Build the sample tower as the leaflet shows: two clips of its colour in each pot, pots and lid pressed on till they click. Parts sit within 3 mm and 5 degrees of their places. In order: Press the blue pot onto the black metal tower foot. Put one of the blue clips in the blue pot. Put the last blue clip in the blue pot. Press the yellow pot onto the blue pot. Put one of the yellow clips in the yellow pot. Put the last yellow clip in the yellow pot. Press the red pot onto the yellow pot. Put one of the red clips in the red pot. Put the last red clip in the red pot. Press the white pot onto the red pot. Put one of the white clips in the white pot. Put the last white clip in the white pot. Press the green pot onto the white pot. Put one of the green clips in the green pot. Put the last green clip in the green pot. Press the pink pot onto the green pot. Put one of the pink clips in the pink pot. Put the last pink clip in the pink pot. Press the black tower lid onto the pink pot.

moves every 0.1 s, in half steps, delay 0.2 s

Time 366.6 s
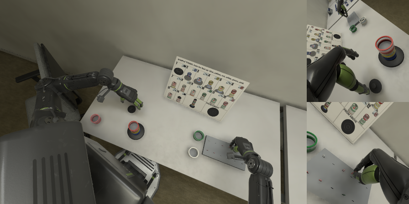C564 R607700278500600502521498598000t515541624i517552625m506543568r490540560l479540554e575641184 L469684336500600500404500526093t515508624i524399625m506399625r490461565l479462559e372646336

R390476519503462499500m500500497l500501498 L485500585501464498500
R390476519503462502500r499501499 L485502585503464499500
R391476520505464503500 L486500580502466501500
R390476522505462503500t502511497m500501498r500501499l500501499 L487500567500470500500
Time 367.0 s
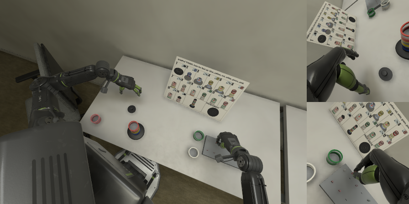C564 R584693283501600505493496600000t515541624i517552625m506544565r490541557l478541552e575641183 L466685355500600500400500499093t515508624i524399625m506399625r491460566l479461559e370645335

R391476520503462502500 L491500549501478498500
R392474518503464502500 L494500525503488499500
R392474518503464502500t502511496m500501500r499502499 L499498506
R391474520503462502500
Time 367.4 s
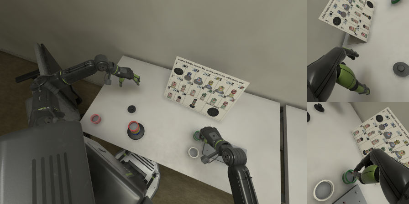C564 R560689288498600507465493594000t515541624i517552625m507544563r490542556l478542551e575645188 L464685369500600500402500479093t515508624i524399625m506399625r491460566l479461559e371645336

R394476519503464502500
R394476519502464504500
R391474520502462504500
R392474518502464504500
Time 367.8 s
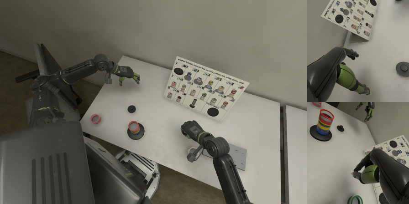C564 R537683293495600508441490580000t515542624i517552625m506545563r490543556l478542551e575652202 L464685369500600500402500478093t515508624i524399625m506399625r491460566l479461559e371645336

R393476517502464504500e488520589
R394478519502464504500
R394478519502464504500
R394482519502464504500
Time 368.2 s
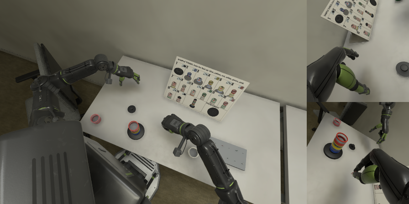C564 R516679297491599508423488563000t515542624i517552625m506545563r490543556l478542551e574656217 L464685369500600500402500479093t515508624i524399625m506399625r491460566l479461559e371645336

R394486519502464504500
R391488520502464504500
R395492518502464504500
R414494513502470504500
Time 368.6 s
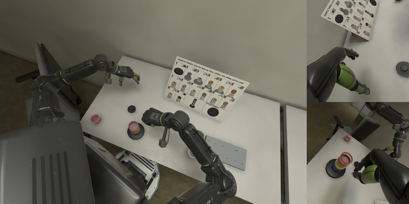C564 R492676302487599506409486540000t515542624i517552625m506545563r490543556l478542551e566659239 L464685369500600500402500479093t515508624i524399625m506399625r491460566l479461559e371645336

R440496510502480504500
R470498503501490503500 L500496496
R492498498
hold
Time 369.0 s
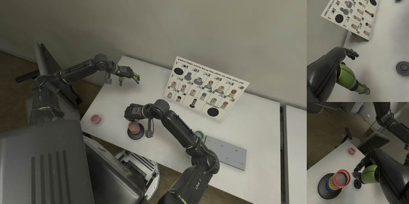C564 R473675306484599503403483518000t515542624i517552625m506545563r490543556l478542551e555660255 L464685369500600500402500479093t515508624i524399625m506399625r491460566l479461559e371645336

Rt503511496
hold
hold
L501498498
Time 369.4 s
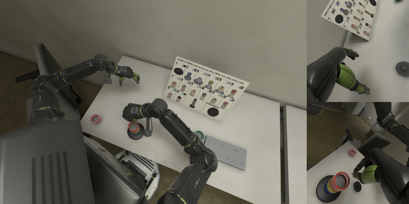C564 R472675306483599503403483517000t515541624i517552625m506545563r490543556l478542551e554660256 L464685369500600500402500479093t515508624i524399625m506399625r491460566l479461559e371645336

R500498496 L502498497
hold
R502498497
hold
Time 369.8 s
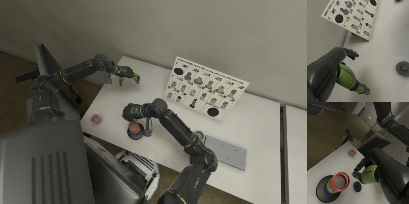C564 R472675306483599503403483517000t515541624i517552625m506545563r490543556l478542551e554660256 L464685369500600500402500479093t515508624i524399625m506399625r491460566l479461559e371645336

hold
R504530486
R509560477
R508570479
R503560488t502509497i501492497
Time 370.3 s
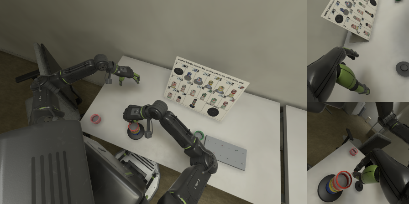C564 R473681304483599503403483517000t515541624i517552625m506545563r490543556l478542551e555664252 L464685369500600500402500479093t515508624i524399625m506399625r491460566l479461559e371645336

R501538494t500503499i500497499
Rt500499500i500501500
R501496498t500497500i500503500
R500490496t501495500i500505500
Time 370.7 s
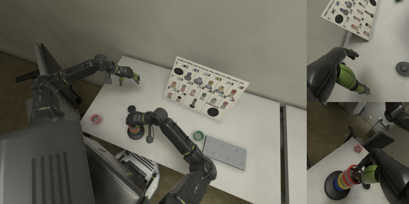C564 R473690303483598503403483517000t515541624i516553626m507545563r490543556l478542551e554668248 L464685369500600500402500479093t515508624i524399625m506399625r491460566l479461559e371645336

R502474497500504500500t500494500i499506500m500498503r500498504l500498504
R508456495500510500500t500494500i499506500m500499504l500499503
R527446491501520498500t500492500i499508500m500500505r500498507l501498505
R550450484499530497500t500494500i499506500m500500504r500500504l501500503
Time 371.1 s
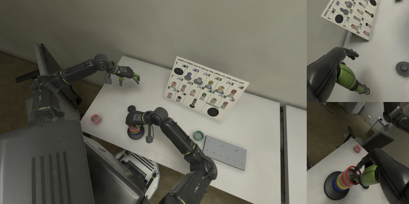C564 R474686303483599503403483519001t515535624i516559626m507544565r490542558l478541553e555667248 L464685369500600500402500479093t515508624i524399625m506399625r491460566l479461559e371645336

R570466477499536497500m500498505r500500504l500500503
R582488473498536496500m500498504l500500502
R588502475498536496500m500499503r500500502
R587508476498538496500m500500502r500500502l501500501
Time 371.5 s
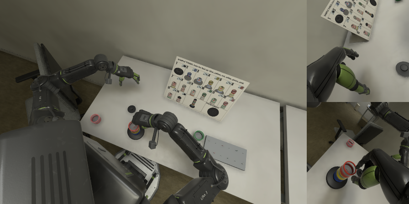C564 R488678299487599507411485544010t515529624i515565626m507543572r490541564l478540557e565662237 L464685369500600500402500479093t515508624i524399625m506399625r491460566l479461559e371645336

R586512475497538498500m500501502l501500501
R586516475498536496500r500499501
R586518475498534496500l500499501
R585520477497536498500
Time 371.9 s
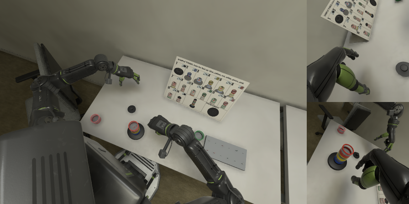C564 R508681294491599508427488567011t515528624i515566626m507543574r490541566l479540559e572659216 L464685369500600500402500479093t515508624i524399625m506399625r491460566l479461559e371645336

R583522476497536498500
R583524476498536496500
R583524476497538498500
R585524477497538498500
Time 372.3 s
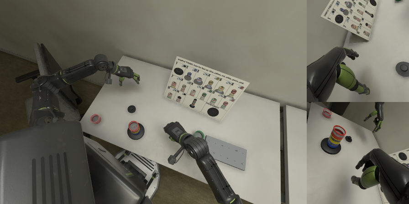C564 R526686288495600508448490585011t515528624i515566626m507543574r490540566l478539559e575653198 L464685369500600500402500479093t515508624i524399625m506399625r491460566l479461559e371645336

R584524479497536498500
R584524479497536498500
R585524477497538498500
R585524477497536498500
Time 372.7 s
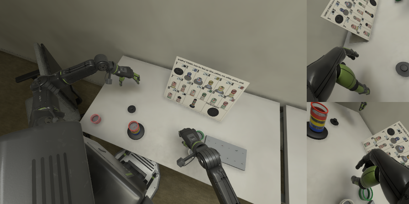C564 R545691284498600506474493596011t515528624i515566626m507543574r490540566l478539559e574645185 L464685369500600500402500479093t515508624i524399625m506399625r491460566l479461559e371645336

R585522477497536498500
R585524477496538500500
R582526478496536500500
R581530479496536500500
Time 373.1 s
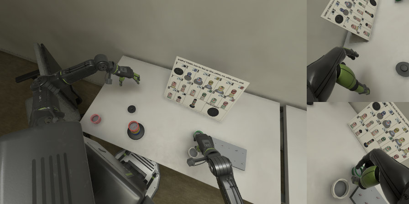C564 R562696279500600504498496600011t515528624i515566626m507543574r490540566l478539559e573640179 L464685369500600500402500479093t515508624i524399625m506399625r491460566l479461559e371645336

R571542480496536500500
R560554483496536500500
R534556490498528499500
R512548496498518499500
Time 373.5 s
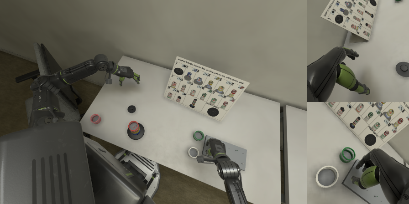C564 R579705275500600501526499597011t515528624i515566626m507543574r490540566l478539559e572639176 L465685369500600500402500479093t515508624i524399625m506399625r491460566l479461559e371645336

R501526498
R498506499
hold
hold
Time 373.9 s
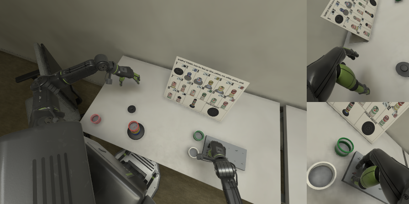C564 R582713274500600500537500593011t515528624i515566626m507543574r490540566l478539559e571644177 L465685369500600500402500479093t515508624i524399625m506399625r491460566l479461559e371645336

hold
hold
R497498501
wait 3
R500500496
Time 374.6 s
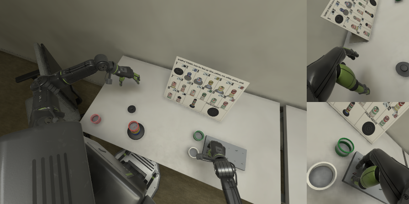C564 R582713274500600500536500593011t515528624i515566626m507543574r490540566l478539559e571644177 L464685369500600500402500479093t515508624i524399625m506399625r491460566l479461559e371645336

R501502494t500505500i501494500
hold
Rt500505500i501494500
Rt500504500i500494500
R498498499t500504500i500494500
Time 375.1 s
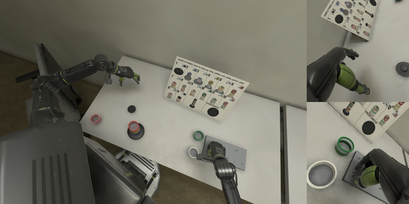C564 R582714273500600500536500593004t515533624i516560626m507543574r490540566l478539559e571644177 L465685369500600500402500479093t515508624i524399625m506399625r491460566l479461559e371645336

Rt500504500i501494500
Rt500505500i501494499
Rt500505500
R498496499t500505500i500499500
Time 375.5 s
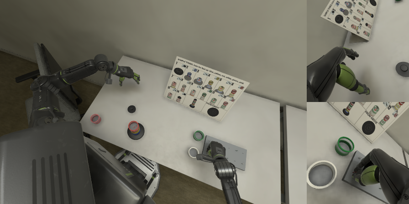C564 R582714273500600500536500593000t515537624i516554626m507543574r490540566l478539559e571644177 L465685369500600500402500479093t515508624i524399625m506399625r491460566l479461559e371645336

R498480499t500503499i501496499
R496462500503496499500t500506497i501490497m500500498r500500498l501500498
R481440505503488499500t501510496i502486495m500500497r500500497
R461428509503480499500i502488495m500500497l501501497
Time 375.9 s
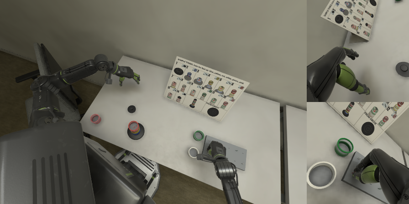C564 R582710274500600501535499594000t515540625i517552626m507543574r490540566l479539559e572642176 L465685369500600500402500479093t515508624i524399625m506399625r491460566l479461559e371645336

R436434517503474499500t501512496m500500497r500500497
R414450522506472499500i502489496m500500497r500500497l501500498
R403462527506472499500m500500497r500500497l500500498
R401466528504472500500e504528531
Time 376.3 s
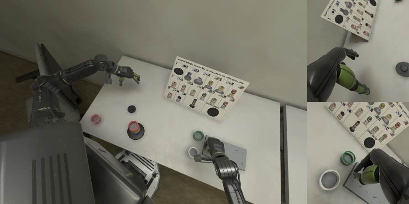C564 R571698277500600503521497598000t515540624i517551625m507543570r490540562l479540556e573638176 L464685369500600500402500479093t515508624i524399625m506399625r491460566l479461559e371645336

R399468527504472500500t502512496m500500497r500501497l500500498e506532536
R402468526504472500500
R402470526503472502500m500500497r500501497l500501498
R402468526503470502500
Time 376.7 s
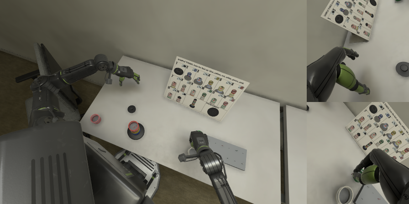C564 R550691283500600507500493600000t515540624i517550625m507544567r490540559l479540554e573644182 L464685369500600500402500479093t515508624i524399625m506399625r491460566l479461559e371645336

R402468526504470500500m500501498r500501498l500501498
R402468526504472500500
R403470527505472503500
R403470527505472503500m500501499r500502499l500501500
